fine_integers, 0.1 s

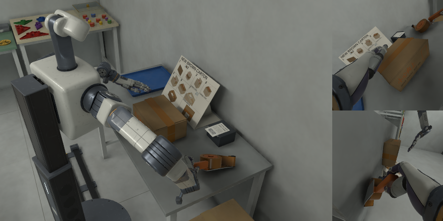R 356 -434 110, 85 2 -52, -1 100 3, 15, tips 7 30 123, 24 57 124, 9 63 126, -10 43 56, -22 42 51. L 438 113 189, 10 -26 -96, -73 63 -24, 29, tips 55 -104 74, 27 -144 97, 4 -154 102, -18 -144 97, -40 -123 85. Base. Camera -411 -1052 1154, 56 58 -59, 73 -69 0
35590,-43368,10981,130,21157,408,1452,719,3048,12295,2396,5731,12386,896,6269,12575,-1029,4323,5581,-2197,4197,5079,43810,11274,18935,12662,-28245,4296,2936,5502,-10424,7411,2657,-14361,9663,421,-15359,10174,-1796,-14447,9714,-3997,-12260,8532,0,0,0

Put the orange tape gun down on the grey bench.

34103,-43216,7160,-35,22046,299,39,1754,6602,10724,2013,4126,11684,498,4281,11576,-1034,4321,5551,-2132,4166,5139,43830,11267,18903,12658,-28239,4297,2948,5497,-10436,7406,2648,-14358,9667,412,-15374,10157,-1787,-14451,9708,-3968,-12268,8565,3,11,4
